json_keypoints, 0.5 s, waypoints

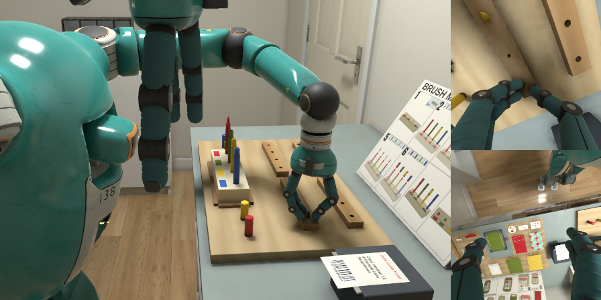R 321 -354 373, 0 0 -100, 0 100 0, 126, tips 0 -75 146, 12 74 147, -12 74 147. L 525 73 55, 0 0 -100, 93 -38 0, 12, tips 0 15 145, 12 -14 146, -12 -14 147. Base. Camera 378 -688 493, -3 93 -37, 100 4 1
{"right": {"points": [320.9, -354.5, 493.4, 320.8, -427.3, 373.2, 321.1, -281.2, 373.6], "thumb": [0.0, -74.9, 145.6], "index": [11.5, 73.6, 146.7], "middle": [-11.5, 73.6, 146.7]}, "left": {"points": [524.8, 73.2, 175.3, 539.8, 66.8, 55.3, 510.3, 78.9, 55.2], "thumb": [0.0, 15.2, 145.0], "index": [11.5, -13.6, 146.2], "middle": [-11.5, -14.1, 146.6]}, "base": [0.0, 0.0, 0.000]}

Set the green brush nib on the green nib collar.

{"right": {"points": [321.1, -354.6, 493.2, 321.0, -427.4, 373.0, 321.2, -281.3, 373.4]}, "left": {"points": [524.9, 73.4, 175.4, 536.4, 68.3, 55.4, 513.8, 77.6, 55.4], "thumb": [0.0, 9.6, 144.4], "index": [11.5, -7.2, 144.6], "middle": [-11.5, -17.1, 146.6]}, "base": [-0.2, 0.1, 0.000]}
